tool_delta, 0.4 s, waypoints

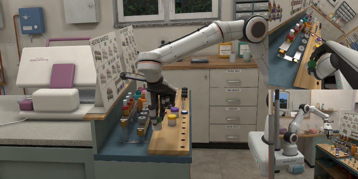R 69 451 1248, -1 100 0, 34 1 94, 32, tips 22 41 176, 34 94 178, 9 95 177, -15 60 80, -31 60 72. Base. Camera 1435, -1 25 97, 100 5 0

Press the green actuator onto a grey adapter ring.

R566543454500499484485t501522494i498488497m500489496r500502499l501500500 B500500500
